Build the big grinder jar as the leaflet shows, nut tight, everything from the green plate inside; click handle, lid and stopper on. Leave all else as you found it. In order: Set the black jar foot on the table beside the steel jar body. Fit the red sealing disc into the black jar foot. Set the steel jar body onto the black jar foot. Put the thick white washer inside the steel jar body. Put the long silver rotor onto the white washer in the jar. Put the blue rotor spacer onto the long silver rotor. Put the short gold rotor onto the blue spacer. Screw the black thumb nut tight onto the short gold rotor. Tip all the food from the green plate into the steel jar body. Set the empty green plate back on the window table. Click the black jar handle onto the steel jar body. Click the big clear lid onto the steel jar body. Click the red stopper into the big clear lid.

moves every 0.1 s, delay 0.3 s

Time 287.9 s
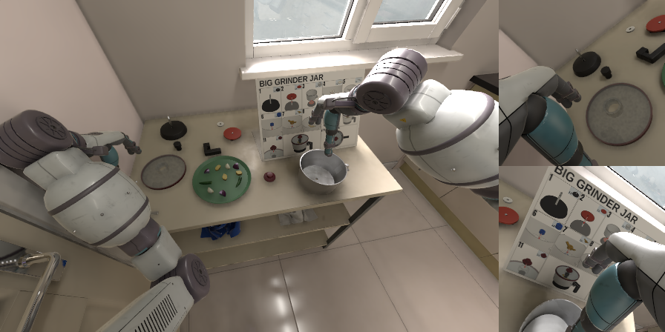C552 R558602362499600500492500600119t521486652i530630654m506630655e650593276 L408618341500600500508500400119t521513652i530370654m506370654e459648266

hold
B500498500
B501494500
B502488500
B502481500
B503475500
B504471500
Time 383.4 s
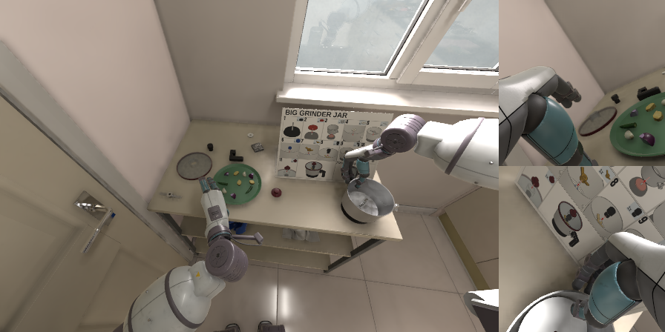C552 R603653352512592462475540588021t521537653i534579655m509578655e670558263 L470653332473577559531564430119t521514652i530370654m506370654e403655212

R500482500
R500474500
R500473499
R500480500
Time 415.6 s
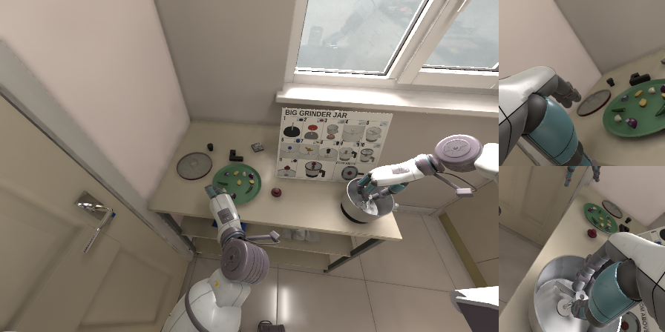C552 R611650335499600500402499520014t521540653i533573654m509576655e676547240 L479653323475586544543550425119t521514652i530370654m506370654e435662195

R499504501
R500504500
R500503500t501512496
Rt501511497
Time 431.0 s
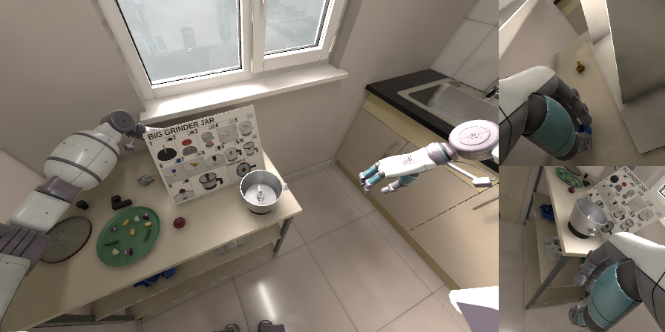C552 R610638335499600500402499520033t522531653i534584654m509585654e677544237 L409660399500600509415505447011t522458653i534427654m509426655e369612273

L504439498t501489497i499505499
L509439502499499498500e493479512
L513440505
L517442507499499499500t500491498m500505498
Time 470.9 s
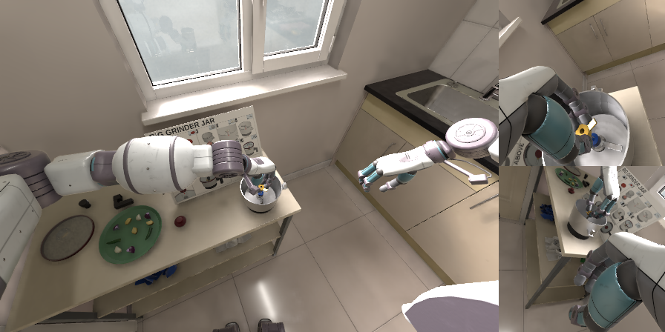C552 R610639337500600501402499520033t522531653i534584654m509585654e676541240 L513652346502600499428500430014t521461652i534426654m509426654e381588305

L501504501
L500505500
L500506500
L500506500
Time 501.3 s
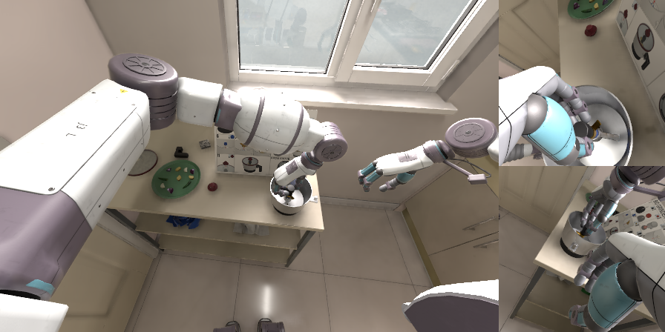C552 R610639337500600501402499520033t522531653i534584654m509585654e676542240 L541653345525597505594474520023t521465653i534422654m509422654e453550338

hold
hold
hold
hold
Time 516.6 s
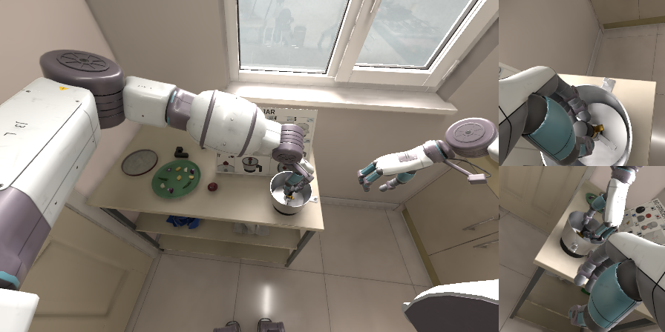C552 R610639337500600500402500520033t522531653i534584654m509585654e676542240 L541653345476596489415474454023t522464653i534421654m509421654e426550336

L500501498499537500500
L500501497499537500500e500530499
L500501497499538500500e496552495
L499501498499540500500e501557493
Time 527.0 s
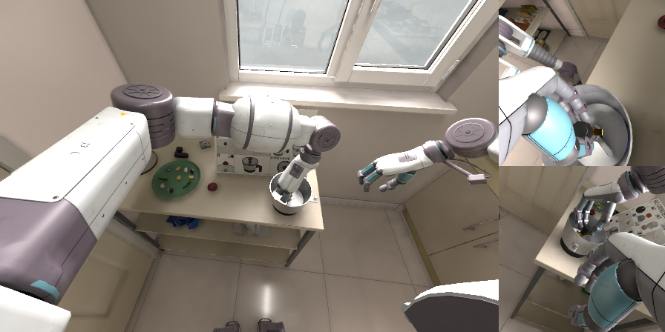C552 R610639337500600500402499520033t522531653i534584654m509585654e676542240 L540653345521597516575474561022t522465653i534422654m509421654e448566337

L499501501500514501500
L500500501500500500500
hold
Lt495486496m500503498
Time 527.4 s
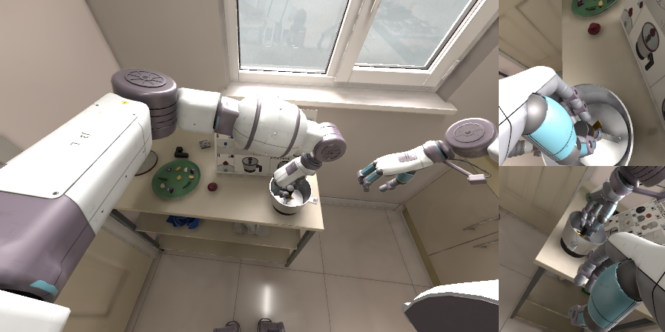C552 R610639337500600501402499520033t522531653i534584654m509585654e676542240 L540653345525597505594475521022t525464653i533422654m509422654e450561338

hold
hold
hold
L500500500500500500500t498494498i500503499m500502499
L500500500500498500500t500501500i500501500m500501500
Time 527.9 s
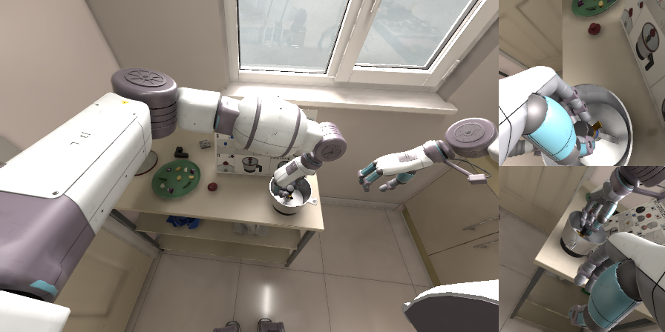C552 R610639337500600501402499520033t522531653i534584654m509585654e676542240 L540653345525597505594475524022t524464653i533421655m509421653e450561337

L501500500500494500500i500499500m500499500
L501500500500488500500t500501500
L501500499501474500500i500499500m500499500
L501500499501461500500t500501500i500499500m500499500e494514498
L502501498500455499500t500504500i500496500m500497500
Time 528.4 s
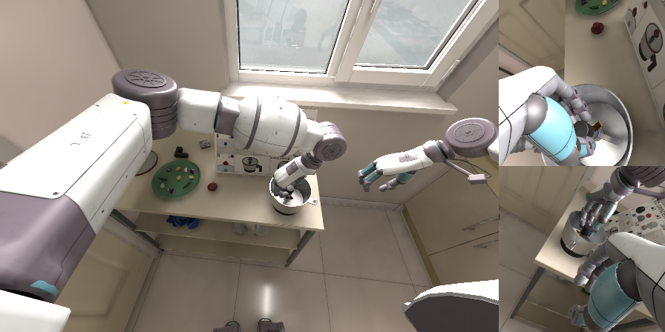C552 R610639337500600501402499520033t522531653i534584654m509585654e676542240 L540653345524597507592475531025t524466653i534420655m509420654e450563337

L502500498500454500500t500503500i499496500m500497499e488515497
L501500499500460500500i499496500
L501499500500468500500t499501500m500499500
L500501499499482500500i500499500m500499501
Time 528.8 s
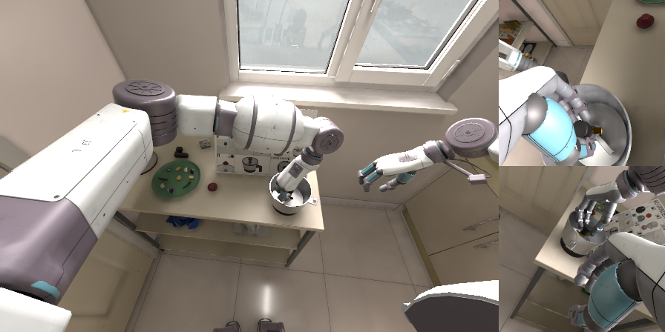C552 R610639337500600501402499520033t522531653i534584654m509585654e676542240 L541653344516596521560474576031t524468653i534417655m509417654e446569336

Lt498501500m500499501
L500500501500500499500
hold
Lt499499501i501502500m500501501
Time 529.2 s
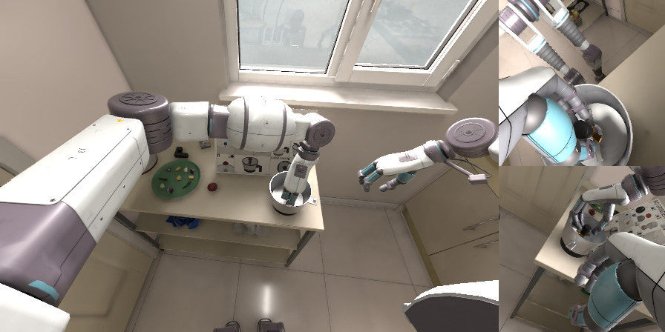C552 R610639337500600501402499520033t522531653i534584654m509585654e676541240 L541653344507597525526474593034t523469653i533414655m509415654e443572335

Lt499496501i501506500m500504501
Lt500492500i500509500m500508500
L500500500500501500500t500494500i500506500m500506500e502496500
Lt500495499i500501499m500501499
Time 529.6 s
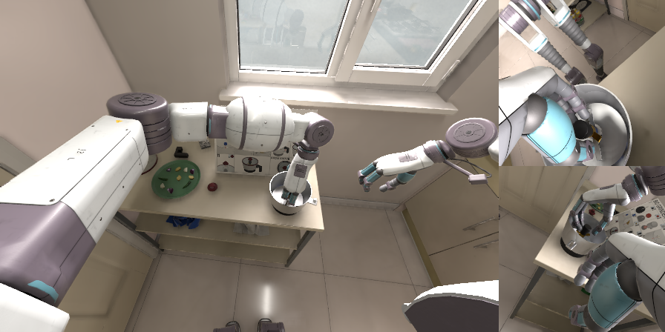C552 R610639337500600501402499520033t522531653i534584654m509585654e676542240 L540653345508597525526474593034t522469653i534415655m509415655e443572335

L501501501500501500500t500493498i499505498m500504498
Lt502479493i498512496m500511495
L500501500t503467487i497519494m499517493
Lt504464485i497520493m499518492
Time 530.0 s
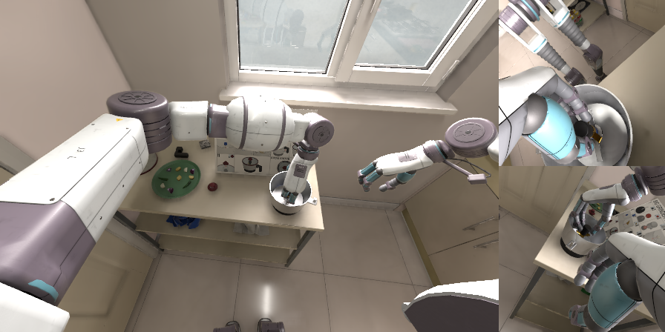C552 R610639338500600501402499520033t522531653i534584654m509585654e676542241 L540654345508597525527474593025t521464654i534420655m509419655e443572335

hold
Lt504465486
Lm499517493
L500503499501503500500
L500506499501507500500
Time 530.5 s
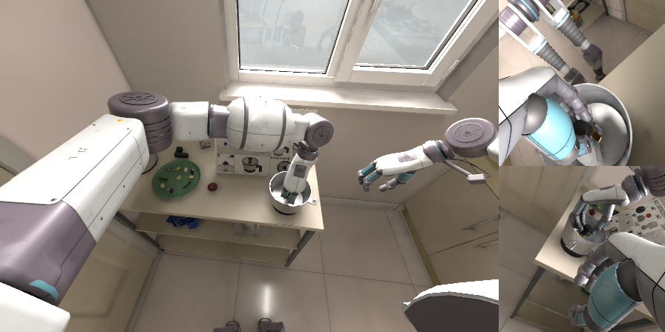C552 R610639337500600501402499520033t522531653i534584654m509585654e676542240 L540654345508597524528474593020t522462653i534422654m509421654e443572335

L500508500500512500500
L499508500500515500500
L499507501500517500500
L499507501500517501500
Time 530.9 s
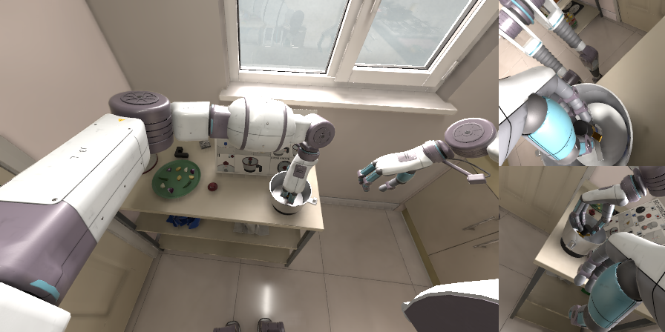C552 R610639338500600501402500520033t522531653i534584654m509585654e676542241 L541654345510597524537474589020t524463653i534422654m509423654e445572336

L499507502500513501500
L499507502500509500500
R500501501 L500501501500498500500
hold
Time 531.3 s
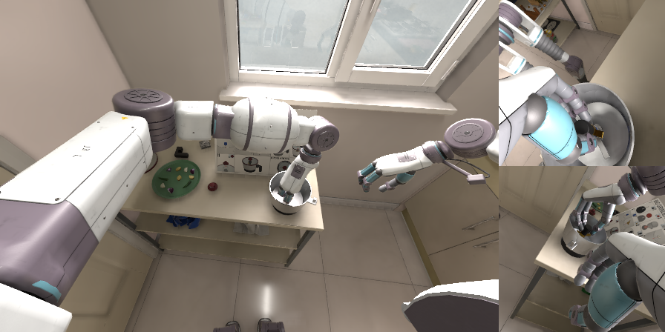C552 R610639338500600501402499520033t522531653i534584654m509585654e676542241 L541654345515596522555474579019t529462653i534421654m508425653e446570336

L500501501
hold
hold
Lt499478493i498512497m500509496
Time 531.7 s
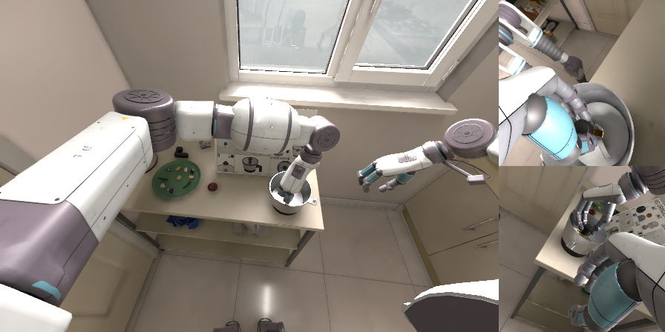C552 R610639337500600501402499520033t522531653i534584654m509585654e676542240 L541654345515596522553474581019t528462653i534421654m508424654e446570336

Lt500496499i500502499m500502499
Lt500501500i500499500m500499500
L500502500500500500500
Lt499500500m500499500
Lt499500500i500499500m500499500
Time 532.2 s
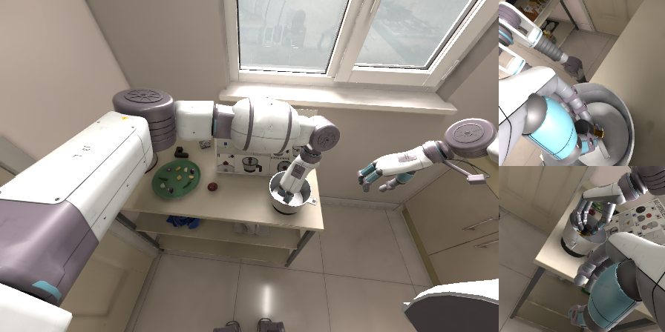C552 R610639337500600501402499520033t522531653i534584654m509585654e676542241 L541654345515596522553474581022t529464653i534420654m508424654e446570336

Lt499503500i500496500m500496500
Lt496508500i500491500m500489500
Lt494510500m501485500
Lt495506500i500496500m501490501
L500500500t497502500m501494501
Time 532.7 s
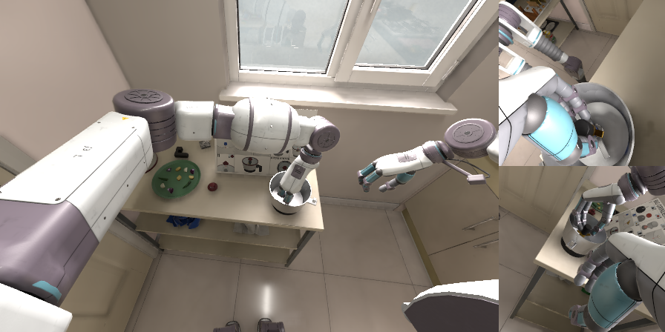C552 R610639337500600501402499520033t522531653i534584654m509585654e676542240 L541654345514596522553474581031t527468653i534415654m508419654e446571336

Lt498500500m501496501
hold
hold
L500494499m500497501
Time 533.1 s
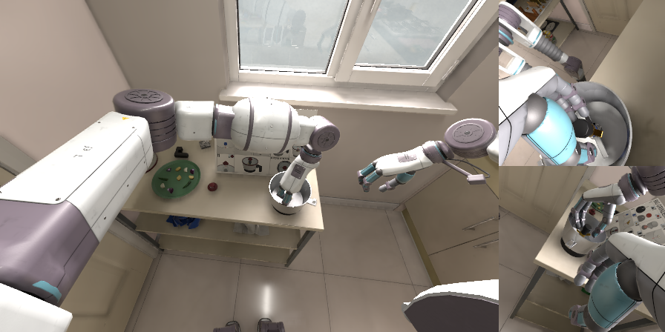C552 R610639337500600501402499520033t522531653i534584654m509585654e676542240 L541654345514597522553474581043t522474653i534410655m509410654e446571336

L499477499
L499463500m500499501e496478504
L500460501m500502500e497476504
L500469500m500503499e498483502
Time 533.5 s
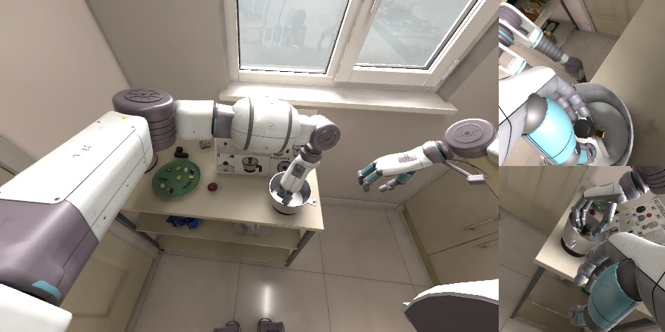C552 R610639337500600501402499520033t522531653i534584654m509585654e676542240 L541650344514597522553474581045t522474653i534410655m509408655e446569336

L500484501
hold
hold
hold
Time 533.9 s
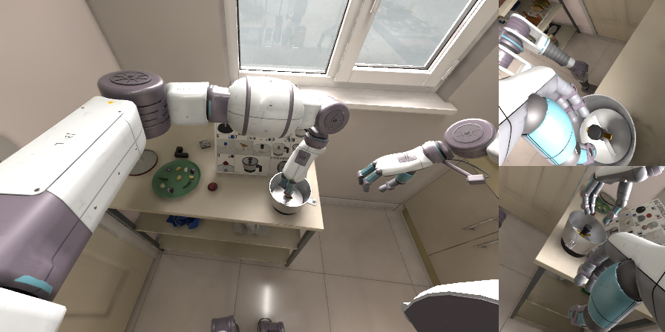C552 R610639338500600501402499520033t522531653i534584654m509585654e676542241 L541637345515596522553473581043t522474653i534410655m509410654e444561337

B498501503
B488504515
B475508532
B462511548
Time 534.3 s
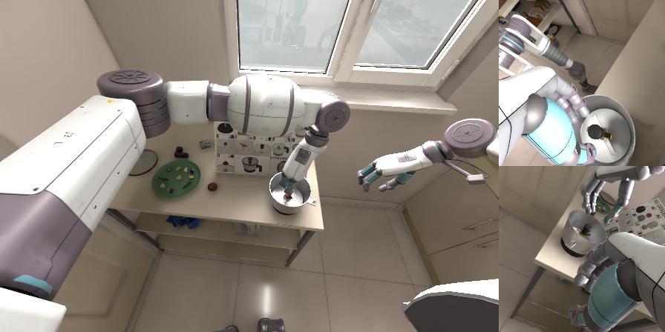C552 R610639337500600501402499520033t522531653i534584654m509585654e676542240 L541637345515596522553474581043t522474653i534410655m509410654e444561337

B454514558
B452514560
B457513554
B467510542
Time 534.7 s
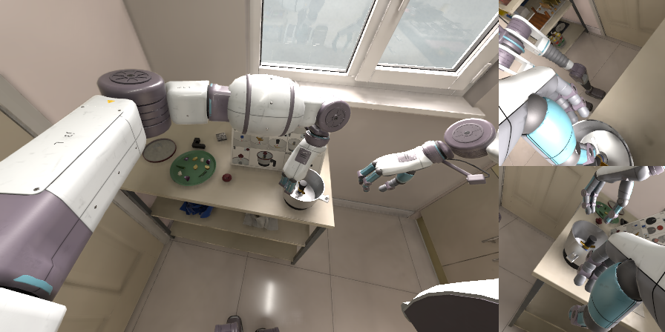C552 R610639337499600500402499520033t522531653i534584654m509585654e676542240 L541637345514597522553474581043t522474653i534410655m509410654e445561337

B481505525
hold
hold
hold
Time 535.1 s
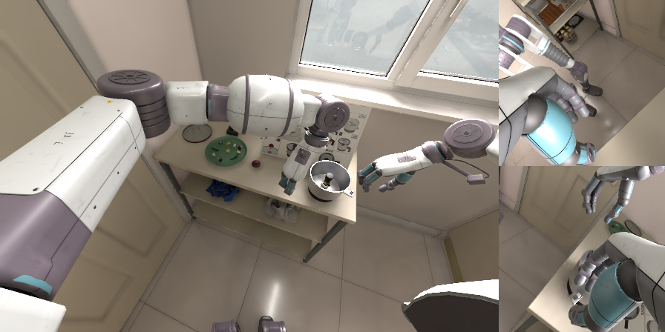C551 R610639338500600501402500520033t522531653i534584654m509585654e677542242 L541636346515596522553473580043t522474653i534410655m509410654e445561339

hold
hold
hold
L500500499
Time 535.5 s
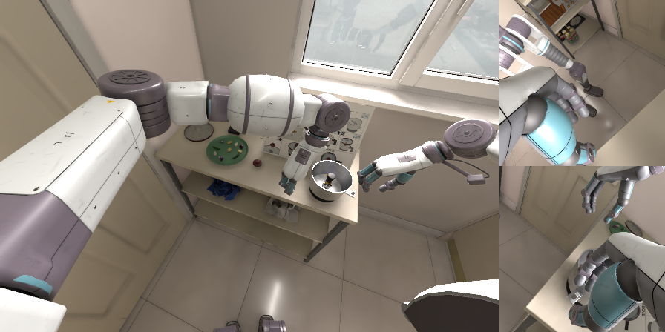C552 R610640337499600500402499520033t522531653i534584654m509585654e676542240 L541637345514597522553474581043t522474653i534410655m509410654e444561336

hold
hold
hold
Li500499500m500501500
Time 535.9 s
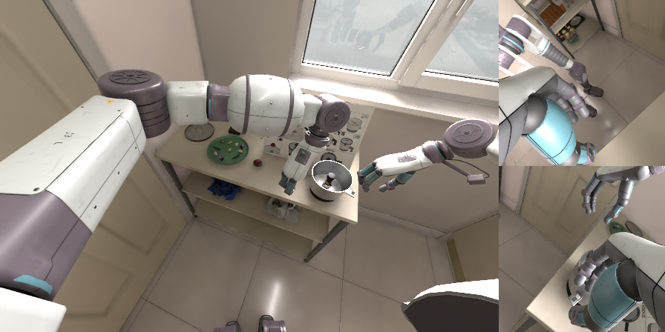C552 R610639338500600501402499520033t522531653i534584654m509585654e676542241 L541637345515596522553474581043t522474653i534410655m509410654e445561337

Lt500508502i498490503m499511494
Lt499522502i495478502m498529475
Lt500531500i493471500m498531457
Lt500531497i491472496m499521452
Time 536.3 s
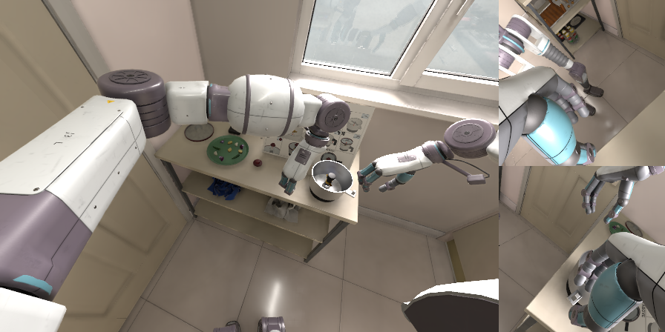C552 R610639338500600501402499520033t522531653i534584654m509585654e676542241 L541637345515596522553474581045t522476654i534407656m509413653e445561337

Li496482497m501507466
Li495492497m501503487
Li497498499m501500494
hold
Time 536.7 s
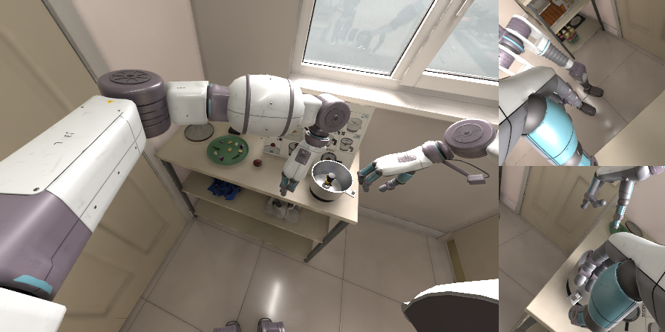C552 R610639337500600501402499520033t522531653i534584654m509585654e676542240 L541637345515596522553474581082t521511653i525373654m508445599e445561337

hold
Lm500500499
Ri500501501m500499500
Rt499491502i498512503m499490494
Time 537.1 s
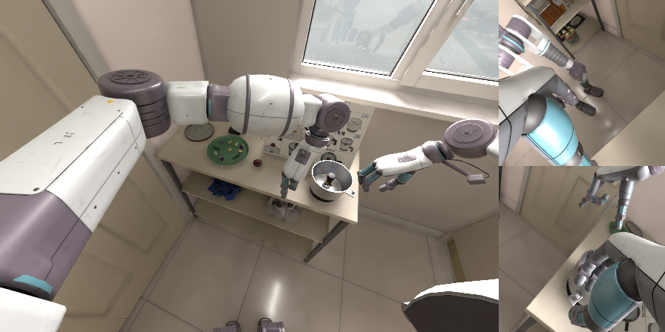C552 R610639337500600501402499520033t522531653i534584654m509585654e676542241 L541637345515596522553474581085t521514652i522371653m509445593e445561337

Rt499475503i496527503m498478476
Rt500464500i492535499m498474457
Rt501465497i494532496m499482451
Ri493519496m501492470
Ri495508497m501499484
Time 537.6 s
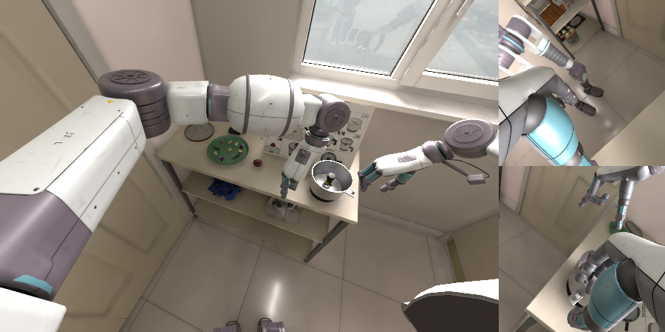C552 R610639337500600501402499520050t521515656i531605658m508567638e676542241 L541637345515596522553474581085t521514652i522371653m508445593e445561337

Rm501500493
hold
hold
hold
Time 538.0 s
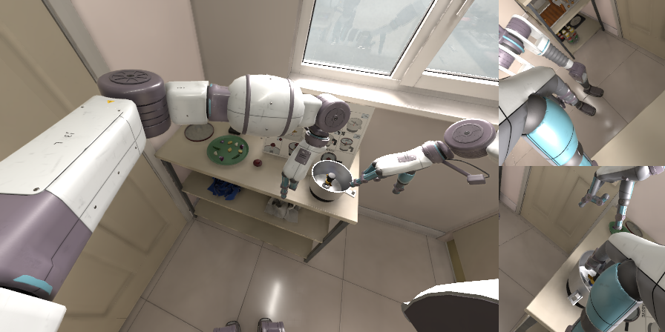C552 R610639337500600501402499520084t522487652i523629653m508555596e676542241 L541637345515596522553474581085t521514652i522371653m508445593e445561337

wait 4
R486495503500507500500t499506501i499490502 L491503510498491498500t500494502i500502501
R471491506500514501500t499509501i499488502 L481506520495481496500t500490501i500505501
R459495508501518501500t500512501i500489502 L473509527493475495500t500488501i500508501
R453502509501519501500t500506500i500493500 L470509530493473495500t500489500i500508501e464513493
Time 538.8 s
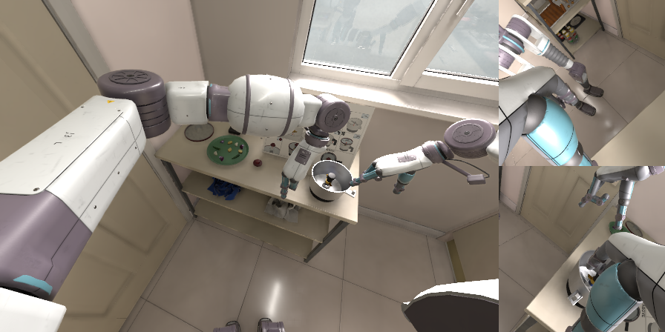C552 R610639338500600501402500522085t522487652i522629653m508555593e676542241 L541637345515596522552474581085t521514652i522371653m508445593e442562337

R453506509500520501500t500504500i500495500 L471509529494473496500t500497500i500507501
R456508508501519501500t500501500i500499500 L474507528494474496500t500497500i500506500
R458508507501518502500t500510501i501493501m500500498 L476508526494475496500i500505500
R457509508501519502500t500502500i500499500m500499500 L475509526495475496500t500499500i500499500e472511490
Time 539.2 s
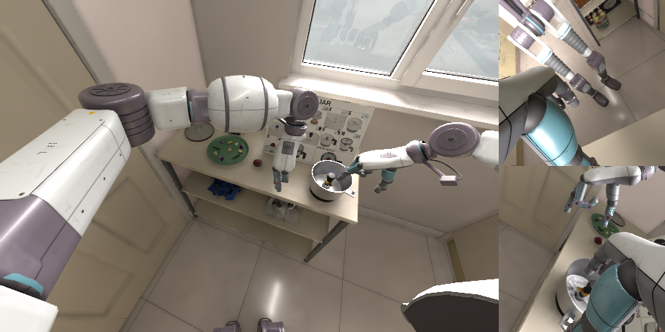C552 R592638341499600500412499547066t522499653i521615655m508555593e676547244 L529641357513597518516480597066t521499653i522380655m508445593e428568334

R455509510501519501500t500503500i500497500 L473509528495474497500t500491501i500507501m500500498e472509489
R454511510501519501500t500498499i500503499m500500501e487552523 L472508529494473497500t500499500i500502500m500500499e473510489
R451513514501522501500i500502500e480561529 L470510531494470496500t500494500i500507500m500500499e472512487
R448514518500525501500e472559541 L467511535493467496500t500504499i500497499m500500501e471512485
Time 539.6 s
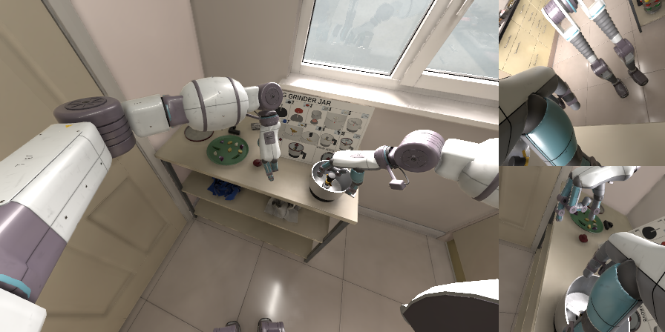C552 R573642345497600501429497570058t522504654i522611655m508554592e673562252 L518644368512598514477489597063t521498653i522384655m508445593e416574330

R446513525501526501500e465550554 L465510537493465497500e473510485
R446515529501526501500e458542562 L463512538493464497500t500504500e474510485
R448516533500526501500e450543560 L463513538494464498500e475509486
R452515536500526501500e443548553 L464512537494465498500e478507487
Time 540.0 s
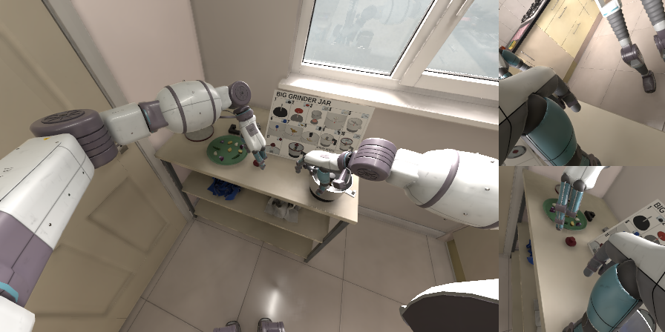C552 R551647351495600501456497590061t522503653i521613655m508554593e662586269 L504648382511599509435500576057t522495653i522389655m508445592e404578324

R455516539500526501500e437549546 L466511536494465499500e481505488
R457516543500526501500e432544542 L465511537494464499500e482503489
R458515546499527501500e428537540 L464510537494463500500e484500490
R459516546499527501500e426531537 L463512537494463501500e486499492
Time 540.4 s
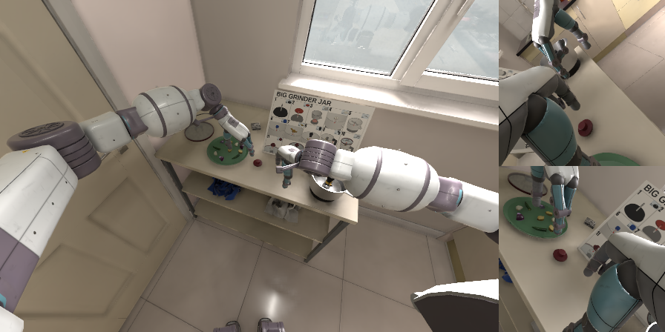C552 R530654366493600503494497600061t522503653i521613655m508554593e639605292 L488654398510599504405509531061t521498654i522387654m508445593e396581318

R460516545499526501500e426523534 L464513538494463501500e489497495
R462516544499525500500e428512534 L464513538495463501500e492494498
R467512539500522500500e437505528 L465510538495464502500e496490501
R474510530500517500500e448503519 L467509537495464503500e501487505
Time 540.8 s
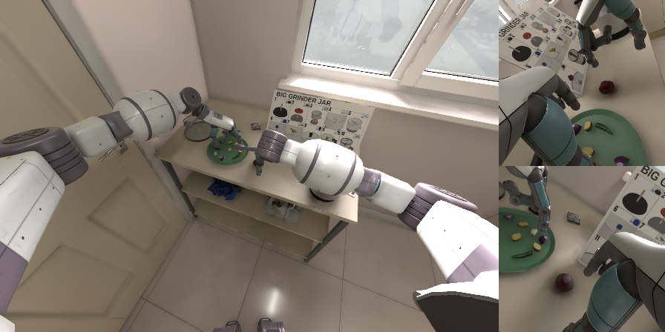C552 R512660385491600504533500594061t522503653i521613655m508554593e608618308 L472658414509600498403508475061t521498654i522386654m508445593e391581316

R485508518500511500500e467503510 L472510531496469503500e505488507
L479507525498476503500
L487503515499486503500
R501501499 L496501505500495502500
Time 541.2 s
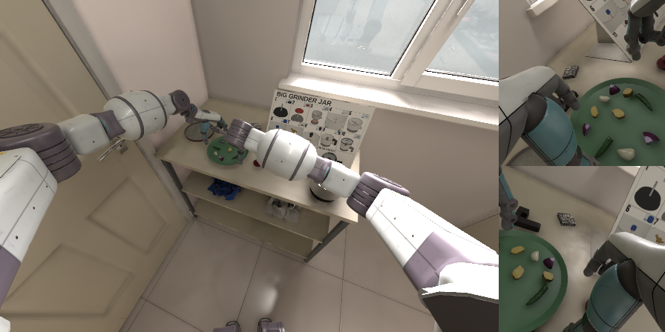C552 R498665400491599505559502581061t522503653i521613655m508554593e586620316 L456663429509599493430501428061t521498654i522386654m508445593e392577317

L501500501501499501500
hold
hold
R500507501 L500506499
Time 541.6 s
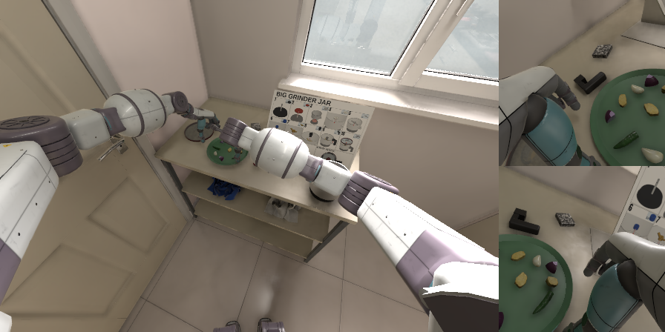C552 R497665401491599505561501579061t522503653i521613655m508554593e585620317 L451665435508599492444498417061t521497654i522386654m508445593e392575319

R499516501 L500515498
R498521501 L500521497
R498519501 L501520498
R498515501 L500515500
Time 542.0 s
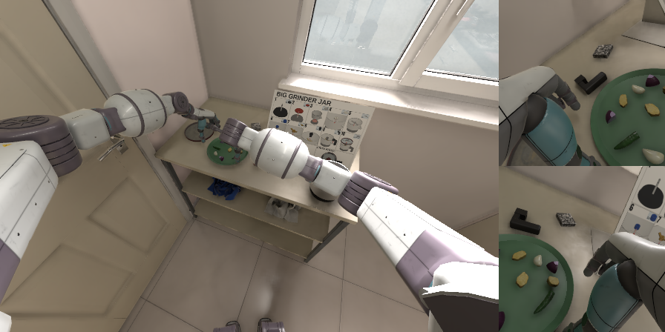C552 R497667402491599506561501579061t522503653i521613655m508554593e584621316 L451667435508599493444499417061t521498654i522386654m508445593e393577319

R499512500 L501511499
R499506500 L501507499
hold
hold
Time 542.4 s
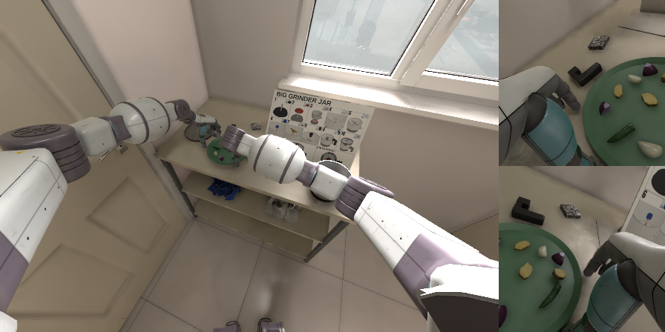C552 R497675402491599505561501579061t522503653i521613655m508554593e583623314 L451674434508599493444499417061t521497654i522386654m508445593e395581318

R500503501 Li500501501
hold
R498503502i501499500 L502503499
R495503505i500498500 L505503496
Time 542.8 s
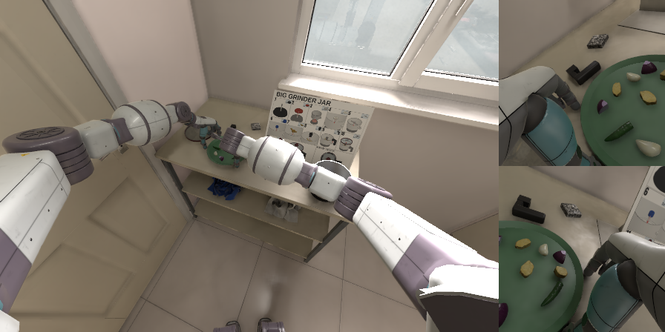C552 R496675403492599506561500579061t522503653i521614655m508554593e582624315 L451675434509599494444500417061t521498654i522386654m508445593e395582319

R493503506e493496505 L507503495t500498500i500502500
R493503506e493496505 L507503495t500489501i501511501m500500497
R493503506t502500501 L507503496t502480501i502519501m500501496
R493503505500500503500t504501501i502498500 L507503496498500499500t503483501e501497502
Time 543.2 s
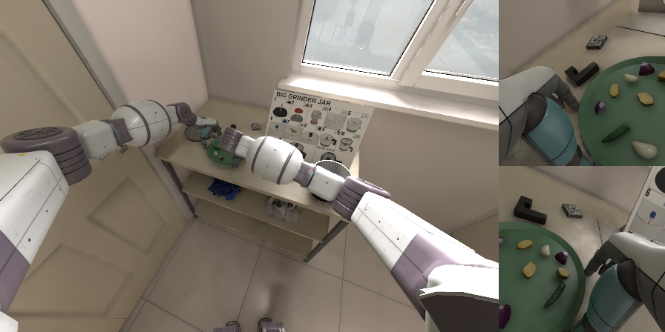C552 R495675404492599506561500579062t520502653i520614654m508554593e581623316 L453675433509599494444500417062t520498653i521386655m508445593e394582318

R494503504502500506500t507501502i503498501 L506503496496501496500t505486500i503516501m500500496
R496503502505500508500t510502501i504497501 L505503498494501493500m500500496
R497503501507499510500t511502501 L505504499492501490500m500500496
R497504501508499512500t510501501i504495501 L504504499491501489500t506489501i503514501m500500496
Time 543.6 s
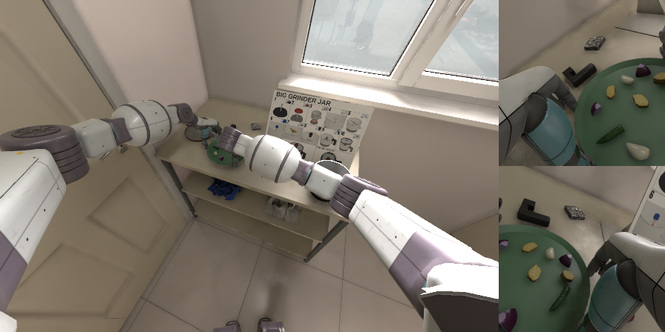C552 R494675405489599508561500579063t514501653i519614654m508554593e580623316 L453675433511599492445499417056t516493654i519387655m508446588e394581318

R497504501508500512500t508508501i503490501m500500497 L504505499491501488500t506492501i503511501m500500496
R498505501509500512500t507513501i503486501m500499496 L504505499491501488500t507496501i503508501m500500496
R497505501508500511500t507511501i503488501 L504506499492501489500t507497501i503505501m500499497
R497506501507500510500t507509501i503492501m500500496 L505506498493501490500t507498501
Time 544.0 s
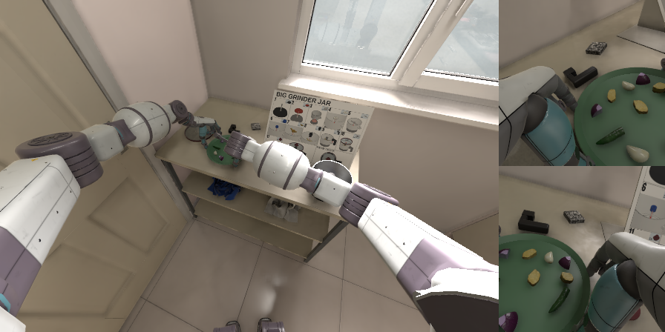C552 R494675405475595518561501579063t515501653i519613654m508555592e588627310 L453675433526595482445499416057t515494653i519388655m508446583e400588319

R496504502505500507500t506507501i502495501m500500496e508504493 L505505497496501493500m500499501
R496502502t507505501i502496501m500500496 L506502497t506496501
R495497503t507504501i502497501m500500496 L506498497499501499500t507493501i503509501m501500500
R495493503t507503501i502498501m500501498 L506493498t506492501i503510501
